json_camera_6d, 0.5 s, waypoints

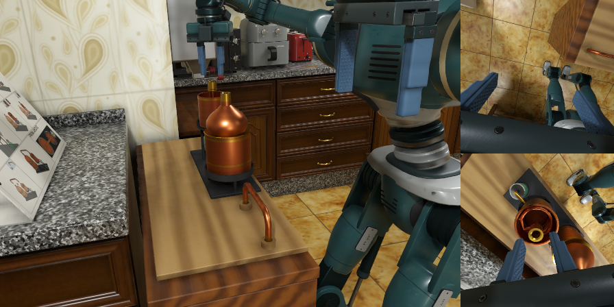R -48 -219 1001, 4 93 36, 97 6 -24, 36. L 159 -69 426, 4 93 36, -25 -34 91, 110. Base. Camera 435, -4 -93 -36
{"right": {"position": [-0.048, -0.219, 1.001], "rotation": [0.248, -0.357, 0.900, 0.968, 0.058, -0.244], "gripper": 0.036}, "left": {"position": [0.159, -0.069, 0.426], "rotation": [-0.967, 0.126, -0.220, -0.251, -0.343, 0.905], "gripper": 0.110}, "base": [0.000, 0.000, 0.000]}

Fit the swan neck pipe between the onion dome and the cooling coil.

{"right": {"position": [-0.022, -0.197, 0.904], "rotation": [0.126, -0.362, 0.924, 0.991, 0.015, -0.130], "gripper": 0.036}, "left": {"position": [0.159, -0.069, 0.426], "rotation": [-0.967, 0.126, -0.220, -0.250, -0.343, 0.905], "gripper": 0.110}, "base": [0.000, 0.000, 0.000]}
